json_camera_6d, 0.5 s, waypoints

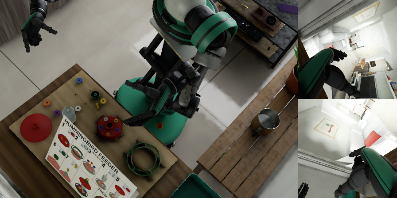R -399 -215 1294, 61 68 -40, -78 60 -18, 72, tips 15 -12 123, 15 106 124, 6 43 74, -10 40 66, -21 39 60. L -62 10 1057, -98 -5 -20, 2 -99 14, 96, tips 15 12 123, 21 -106 124, 4 -106 125, -13 -107 122, -28 -104 102. Base. Camera 1628, 10 -44 -89
{"right": {"position": [-0.399, -0.215, 1.294], "rotation": [-0.115, -0.422, -0.899, -0.782, 0.597, -0.180], "gripper": 0.072, "thumb": [0.015, -0.012, 0.123], "index": [0.015, 0.106, 0.124], "middle": [0.006, 0.043, 0.074], "ring": [-0.010, 0.040, 0.066], "little": [-0.021, 0.039, 0.060]}, "left": {"position": [-0.062, 0.010, 1.057], "rotation": [0.207, -0.137, -0.969, 0.019, -0.989, 0.144], "gripper": 0.096, "thumb": [0.015, 0.012, 0.123], "index": [0.021, -0.106, 0.124], "middle": [0.004, -0.106, 0.125], "ring": [-0.013, -0.107, 0.122], "little": [-0.028, -0.104, 0.102]}, "base": [0.000, 0.000, 0.000]}

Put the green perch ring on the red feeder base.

{"right": {"position": [-0.398, -0.216, 1.293], "rotation": [-0.115, -0.422, -0.899, -0.782, 0.597, -0.180], "gripper": 0.072, "thumb": [0.015, -0.012, 0.123], "index": [0.016, 0.106, 0.124], "middle": [0.006, 0.043, 0.074], "ring": [-0.010, 0.040, 0.066], "little": [-0.021, 0.039, 0.060]}, "left": {"position": [-0.061, 0.010, 1.057], "rotation": [0.208, -0.138, -0.968, 0.017, -0.989, 0.145], "gripper": 0.096, "thumb": [0.015, 0.012, 0.123], "index": [0.021, -0.106, 0.124], "middle": [0.004, -0.106, 0.125], "ring": [-0.013, -0.107, 0.122], "little": [-0.028, -0.104, 0.102]}, "base": [0.011, 0.016, 0.281]}
